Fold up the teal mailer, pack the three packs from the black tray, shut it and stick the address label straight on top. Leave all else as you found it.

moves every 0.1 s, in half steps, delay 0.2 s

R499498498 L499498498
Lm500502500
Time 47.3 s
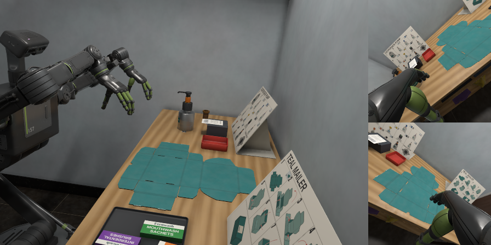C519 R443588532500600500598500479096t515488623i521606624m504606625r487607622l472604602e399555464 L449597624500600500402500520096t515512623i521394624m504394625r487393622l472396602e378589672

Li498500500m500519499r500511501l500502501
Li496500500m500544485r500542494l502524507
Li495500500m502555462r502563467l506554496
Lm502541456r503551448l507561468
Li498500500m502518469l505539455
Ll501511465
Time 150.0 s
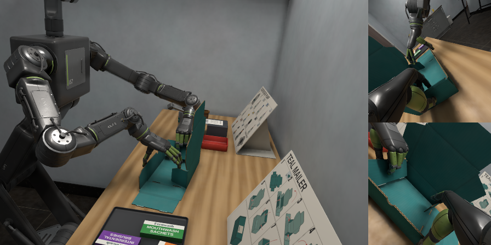C519 R491631504513599501599487501096t515482620i521609623m503613621r488613618l472610598e422589437 L508634554497599484523516596011t515469624i516435624m506452572r490459560l478460554e457580624

Rr499498501 L499496503482496505500t504475490i502515495m500502498r500500499l501500499
L499496503480494504500t505473489
L501496502478494505500t505472489m500502497r500499499
L499496503476494506500t505470487i502514495l500499499
L499498503476494506500t505468486r500500499
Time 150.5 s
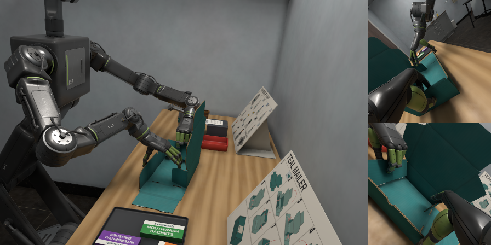C519 R491631504513599501599487501096t515482620i521609623m503613621r487614618l472610598e422589437 L508634554495596473520528594011t515470624i516439623m506450573r490458559l479460553e455583625

L500498504475494504500t505466485i502513495r500500499
L499498503475494504500i502514494m500503498
Rr501496502 L498496501475494504500t505469486i503522491m500501499r500499499l500500499
Rr501495502 L498496496486496503500i503525490m500501498
L498494492506502499500t506470486i505527489
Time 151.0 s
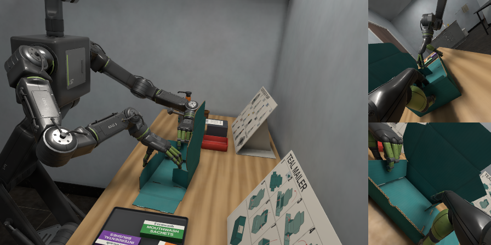C519 R492631504513599501599487501096t515482620i521609623m503613621r486615617l472610598e422589437 L508634555493589456515545588005t515464623i516436624m506451569r490458558l478459552e452588625

Rr501494502 L497494490522506495500i506529488m500501498r499500499
L497494490528506494500
Rr502493502 L497496490529506496500t506470485m500501498
L497498490529508496500e525468491
L498498492524506494500t506468484i505525489m500501498e520474492
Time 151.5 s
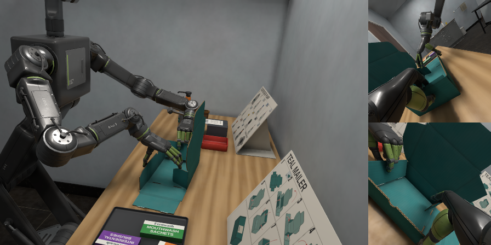C519 R492631504513599501599487500096t515482620i521609623m503613621r486615617l472610598e422589437 L508634554494594466518534592003t515464623i515438624m506453567r490457557l478459551e454585625

Rr502493502 L497498495
hold
Rr501493503 L496498497501500502500i504523490m500501498l500499499
hold
hold
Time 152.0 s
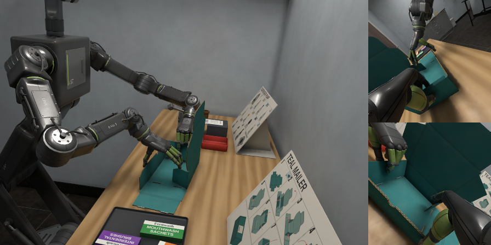C519 R492631504513599501599487500096t515482620i521609623m503613621r488614617l472610598e422589437 L508634554496598479521521595002t516464623i516440624m506454565r489457557l478459551e456581624

Li500524489
hold
L500500500497500499500
L500500500493498499500
L500500500489498501500
